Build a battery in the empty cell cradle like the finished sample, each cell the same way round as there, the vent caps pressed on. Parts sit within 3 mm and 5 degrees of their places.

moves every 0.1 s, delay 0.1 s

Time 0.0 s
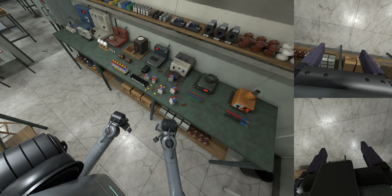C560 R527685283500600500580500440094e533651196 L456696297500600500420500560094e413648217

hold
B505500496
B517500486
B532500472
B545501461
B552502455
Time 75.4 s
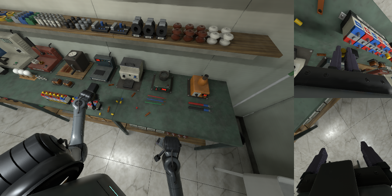C560 R529684265500600500580500440094e538653178 L383694364479589540402483486015e406649254

L482499502502536513500
L481498502503536514500
L481499502504535515500
L481499502504534517500
L482498502505534518500
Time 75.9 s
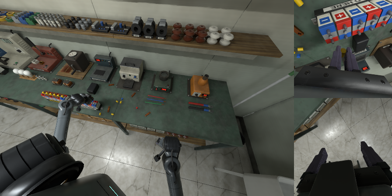C560 R529684265500600500580500440094e538653178 L372693365489583555423458548015e387640249

L481498502506534519500
L481498501507533520500
L481498502508531521500
L481498502509530522500e483481496
L481498502509530524500e485482497
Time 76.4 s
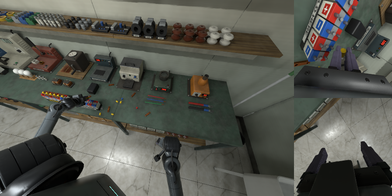C560 R529684265500600500580500440094e538653178 L362692366498574568486433573015e371626245

L481498501510529525500
L481498501511528525500
L481498501511527526500
L481498502512525527500
L481498502512524528500
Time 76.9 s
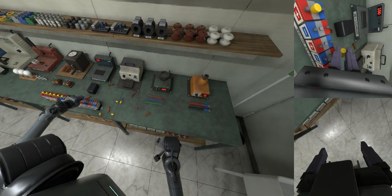C560 R529684265500600500580500440094e538653178 L352691367507561579555431548015e363615245

L481498501513523528500
L481498501514522529500
L481499501514521530500
L481503501514519530500
L483507501514517527500
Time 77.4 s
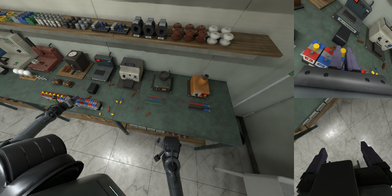C560 R529684265500600500580500440094e538653178 L341690367515546588595469500015e360611251

L489514500510511518500
L495519501504505509500
L499514501501501504500
hold
L499501499
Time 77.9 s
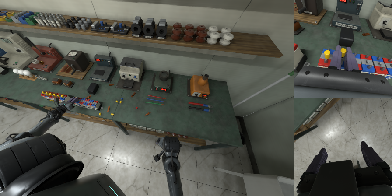C560 R530684265500600500580500440094e538653178 L336697368518537591598500480015e365617261

hold
hold
L501503499
L501506498
L501507498
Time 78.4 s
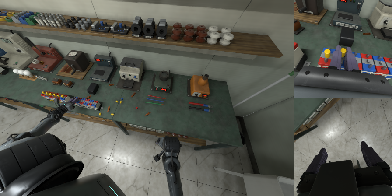C560 R529684265500600500580500440094e538653178 L336698367518538591598500481015e365618261

L501506500
L500505500
hold
hold
hold
L500504499
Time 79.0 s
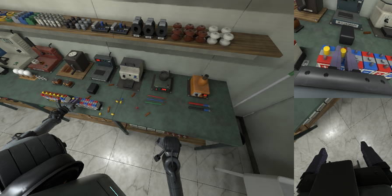C560 R529684265500600500580500440094e538653178 L336700367518538591598500481015e367619262

L501508498
L502510498
L502513497
L502513497
hold
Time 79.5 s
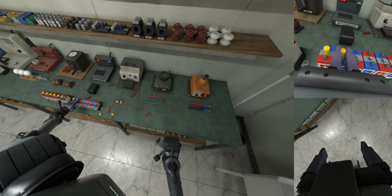C560 R529684265500600500580500440094e538653178 L336701367519535592598500480015e369621264

hold
L501506498
L500500499
L500498499
L500498500
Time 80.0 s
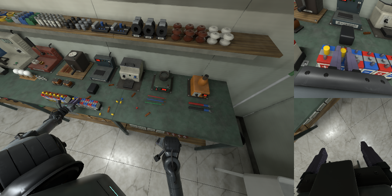C560 R529684265500600500580500440094e538653178 L336701367518536591598500480015e367620263

hold
hold
L500498500500500500510
hold
hold
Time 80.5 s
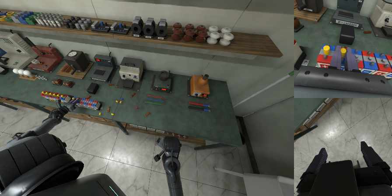C560 R529684265500600500580500440094e538653178 L336700367518538591598500481014e367619263

hold
hold
hold
L500499499
L499490500
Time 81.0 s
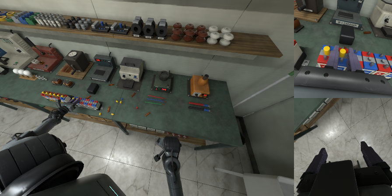C560 R529684265500600500580500440094e538653178 L336700367518538591598500481024e366619262

L501480500500499499507
L509476498500492498500e486485467
L517478495499484498500e490489456
L527487491497475496500
L535497489496469493500
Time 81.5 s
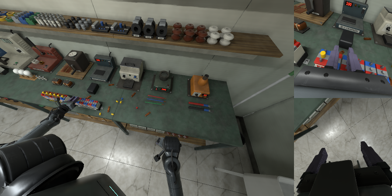C560 R529684265500600500580500440094e538653178 L341690365503539592600498498031e361613249

L541503486493466489500
L543505485490467487500
L544505485487469485500
L546507484484471483500e529532500
L548509483482475480500e538537504
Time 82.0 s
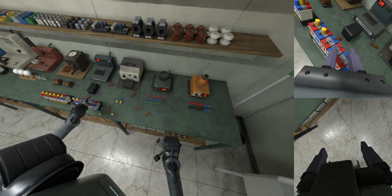C560 R529684265500600500580500440094e538653178 L361691358464556575583483553031e371625235

L549510483480478478500e554545508
L547515483479481477500e578552515
L548523484478485476500e597549526
L550529483478489475500e602536537
L550530484478492474500e592519545
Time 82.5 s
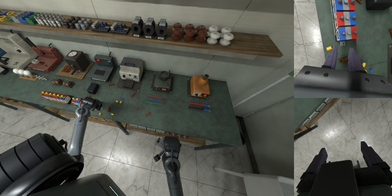C560 R530684265500600500580500440094e538653178 L390700348477593529544484588031e406649241

L550530484478495474500e576505549
L550528486479498474500e556496547
L538525490484500480500
L523522495491500488500
L509515497496500495500
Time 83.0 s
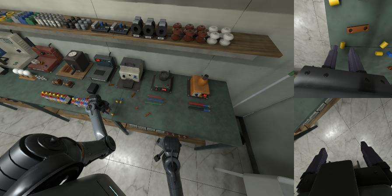C560 R530684265500600500580500440094e538653178 L412713341516599496535498594031e442652263

hold
L501501501
hold
hold
hold
L500509500
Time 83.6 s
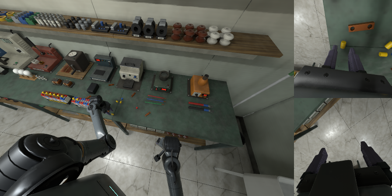C560 R529684265500600500580500440094e538653178 L414717340521598492535500594031e442652265

L500518501500501499500
L500521500
L500518500
L500514499
L500510500500500501468
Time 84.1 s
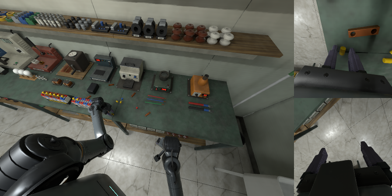C560 R529684265500600500580500440094e538653178 L414725340521597492536500593031e438652266

hold
hold
hold
hold
hold
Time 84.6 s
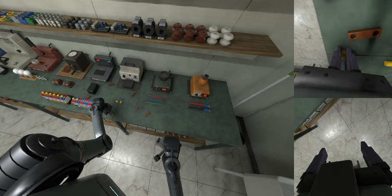C560 R529684265500600500580500440094e538653178 L414727340521598492536500593015e437652265

L499501499
L499490499
L498476500501500501500
L490465505506499505500
L478462509512497510500
L463464513519497516500
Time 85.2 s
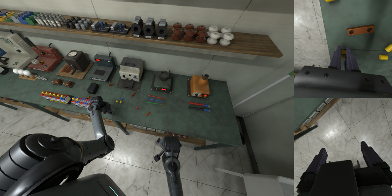C560 R530684265500600500580500440094e538653178 L413718341517598496535497594015e440652264

L454466516525498521500
L451466518527500524500e441498445
L453466518527504524500e422487445
L454470519527508524500e412474452
L454475518527512525500e421466463
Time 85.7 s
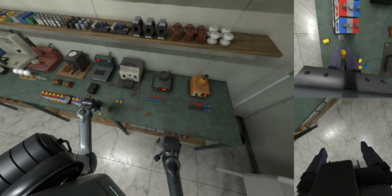C560 R530684265500600500580500440094e538653178 L389699350479590539540472587015e416651240

L456483517526517526500e442468474
L457491516524521526500e460474485
L458494516522525525500
L461494515519528524500
L464496513516531522500
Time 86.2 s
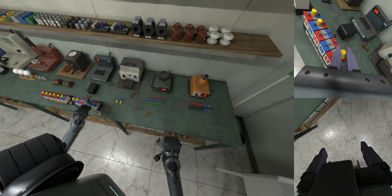C560 R530684265500600500580500440094e538653178 L365691359468548582580467550015e386636228

L467498512513533521500
L471502511510533518500
L475506509507531515500
L482512505505521510500
L492519502502510505500
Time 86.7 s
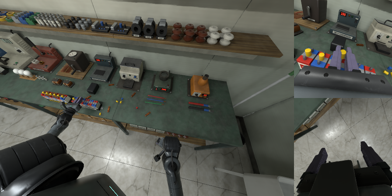C560 R529684265500600500580500440094e538653178 L349691365512522597599496489015e370624245

L500518500
L500508500500500500500
L499501500
hold
hold
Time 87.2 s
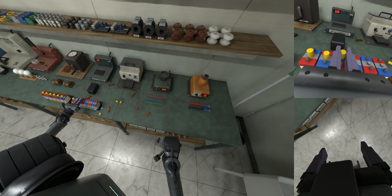C560 R529684265500600500580500440094e538653178 L346697366519521596598500480015e371626255

L501502500497500500500
L501504501494500501500
L500505501495500501500
L500506500497500501500
L500505500
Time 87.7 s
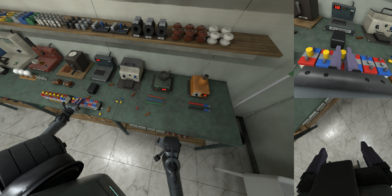C560 R529684265500600500580500440094e538653178 L347698366519527595598500480015e370625254

hold
hold
hold
L501504499
L502508498
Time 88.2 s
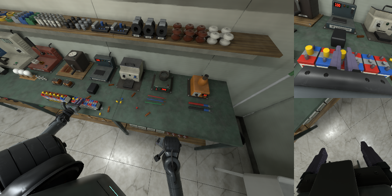C560 R529684265500600500580500440094e538653178 L346700366519528594598500480015e370625255

L502510498
L502512497
hold
L502512496
hold
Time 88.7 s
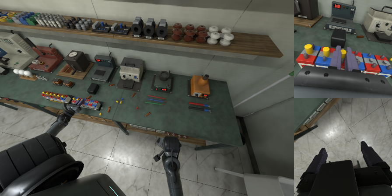C560 R529685265500600500580500440094e538653178 L347701366519525595598501480015e372627256

hold
L501505498
L500499499
L500498499
hold
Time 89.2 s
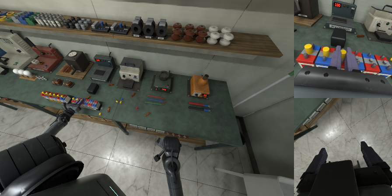C560 R529684265500600500580500440094e538653178 L347701366519528594598500480015e371626256

L500498500
hold
L500498500500500499510
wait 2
L500499500500500500500
hold
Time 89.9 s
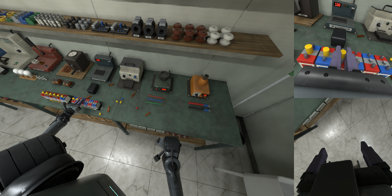C560 R529684265500600500580500440094e538653178 L347700366519528594598500480022e370625255

hold
L500499500
L500488500
L502477501500498500507
L510476503498490499500e494493468
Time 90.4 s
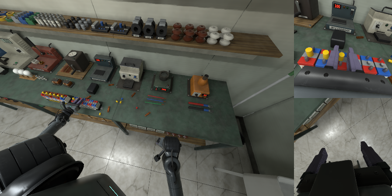C560 R530684265500600500580500440094e538653178 L347696366518528594598500481031e369624254

L521480506495481498500e503502463
L532490507491473496500
L537499508489469494500
L542505508486468492500
L545507507483468489500
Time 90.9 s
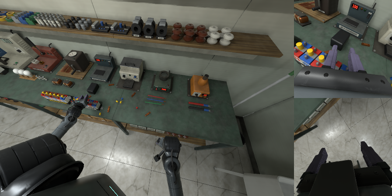C560 R529684265500600500580500440094e538653178 L361690370480542588596493525032e373627239

L549507507480471486500e540533528
L551508506477474483500e543530538
L551514506475479481500e549528544
L551521506475484480500e558524546
L550527504475488479500
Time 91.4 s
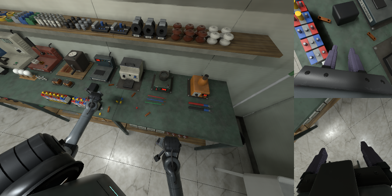C560 R529684265500600500580500440094e538653178 L388696373464580548570489571032e395644255

L551530504475492478500
L551530504475496478500
L550529504475498478500
L540526503481500482500
L524523502489501489500
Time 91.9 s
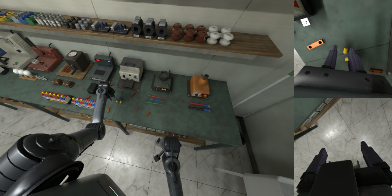C560 R530684265500600500580500440094e538653178 L416712376500600502559499581032e426646283

L510517499495501495500
hold
hold
L499500500
hold
L499507500
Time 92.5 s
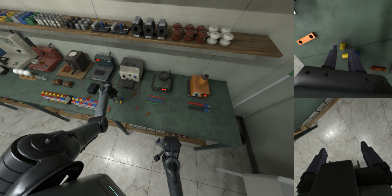C560 R529684265500600500580500440094e538653178 L420717376507600495560500580032e429642291

L499516500
L500520500
L500520500
L500516500500500500500
L500511500500500500468
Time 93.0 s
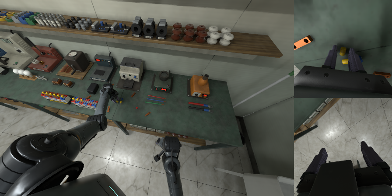C560 R529684265500600500580500440094e538653178 L420726376507600495560500580032e428641294

L500506500
hold
hold
hold
hold
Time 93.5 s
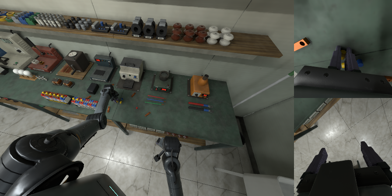C560 R529684265500600500580500440094e538653178 L420728376507600495560500580015e427640295

hold
L499494498
L499482498500500500500
L491474499507499506500
L481472497515499513500
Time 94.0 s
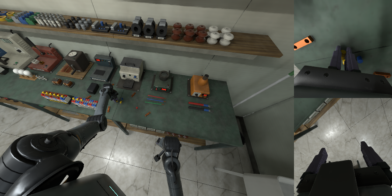C560 R529684265500600500580500440094e538653178 L419723376505600497559499580015e428641293

L474474493521499517500e480522442
L468473493527501521500e461515437
L466471493530505523500e440502440
L467471492530509523500e428487449
L469471491530513522500e429476459
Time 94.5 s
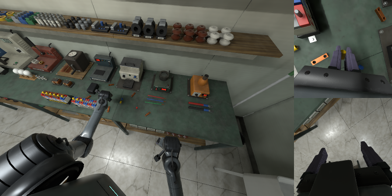C560 R530684265500600500580500440094e538653178 L405709373474589536563487577015e411649263

L471470491529517521500e438471466
L472471490528521519500
L473476490526524518500
L474482489525527517500
L476488489523530514500
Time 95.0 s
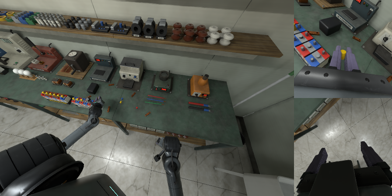C560 R529684265500600500580500440094e538653178 L388693367472540587592485536015e380634244

L478494487520531512500
L480500487518531510500
L484507488514526507500
L492516493508515504500
L499518498
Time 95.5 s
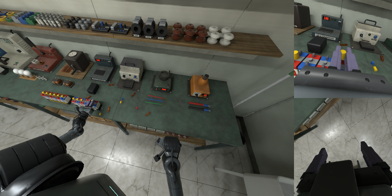C560 R529684265500600500580500440094e538653178 L377693360517508598598500483015e370625245

L502511500
hold
hold
hold
L500502500
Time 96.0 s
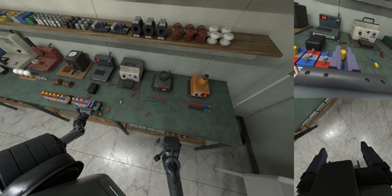C560 R529684265500600500580500440094e538653178 L377697360519507598598500481015e374629247

L499505500500501500500
L499506499
L500505500
L500504500
hold
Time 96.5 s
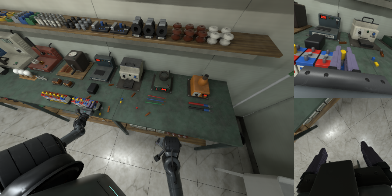C560 R529684265500600500580500440094e538653178 L377698360520506598598500480015e375630248

hold
L500502499
L500501499
hold
L499501498
L499501499
L499501500
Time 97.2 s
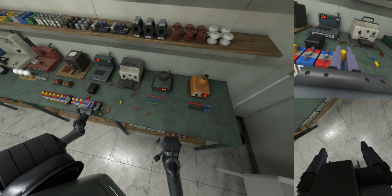C560 R529684265500600500580500440094e538653178 L377698360520507598598500480015e375630248

L499501501
L500501501
L501501500
L502500499
L500501499
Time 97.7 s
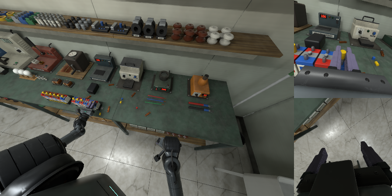C560 R529684265500600500580500440094e538653178 L377699360520507598598500480015e375630248

L499502500
hold
hold
hold
L500504499
L500508499
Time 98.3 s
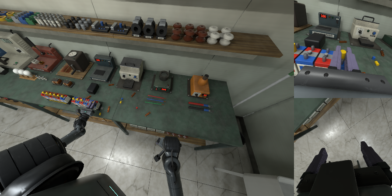C560 R529684265500600500580500440094e538653178 L377699360520507598598500480015e375631248

L501509498
L501512497
L501512497
hold
hold
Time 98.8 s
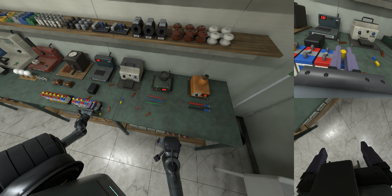C560 R529684265500600500580500440094e538653178 L377700360520504598598501480015e378633249

L500505498
L499499499
L499498500
hold
hold
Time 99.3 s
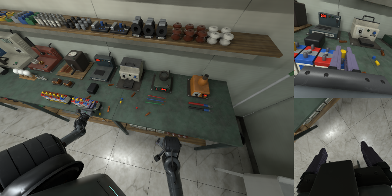C560 R529684265500600500580500440094e538653178 L377700360520507598598500480015e376631249

hold
L500498500500500500510
hold
hold
hold
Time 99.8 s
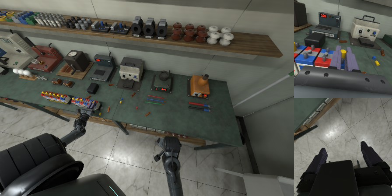C560 R529684265500600500580500440094e538653178 L377700360520507598598500480015e375631248

hold
hold
L500499499
L500488500
L502477501499500500507
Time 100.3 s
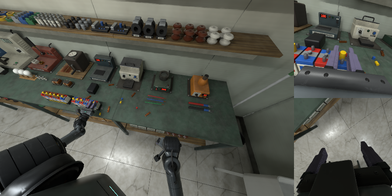C560 R530684265500600500580500440094e538653178 L377699360520507598598500480025e375630248

L515479505491500502500
L532488509483500503500
L545503512477500504500e478470515
L550516511474500506500
L550522510473501506500
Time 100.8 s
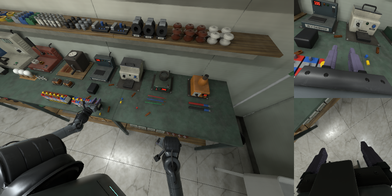C560 R529684265500600500580500440094e538653178 L392693364518535592598500481032e363615250

L548523510473501505500
L547524509473500506500
L547525508473500506500
L545524508474500506500e528519542
L540523507476500505500e538530534
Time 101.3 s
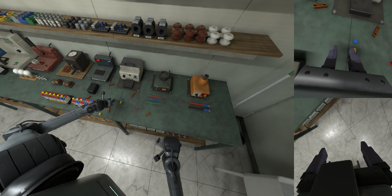C560 R529684265500600500580500440094e538653178 L419707370513576563598500480032e365615271

L531523504482500504500e538529525
L521522501488501502500
L510513500493501501500
hold
hold
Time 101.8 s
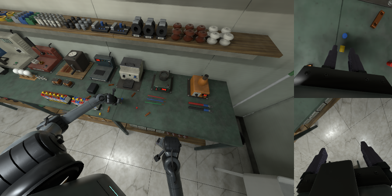C560 R529684265500600500580500440094e538653178 L431716372509590543598500480032e381626284

hold
L500510499
L500519499
L500521499
L500518500
